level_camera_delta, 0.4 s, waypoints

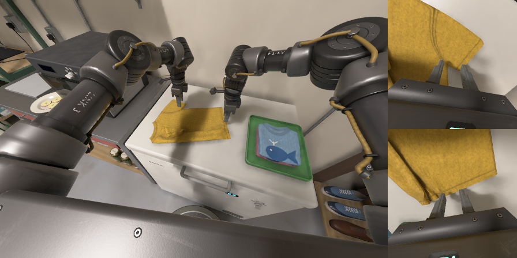R 164 482 455, 0 100 -1, 16 1 99, 32. L -78 481 570, -1 100 -2, 16 2 99, 40. Base. Camera 524, 0 79 61, 100 0 0

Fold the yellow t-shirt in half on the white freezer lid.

R503503513501500500500 L503505515502500500500 B500500500
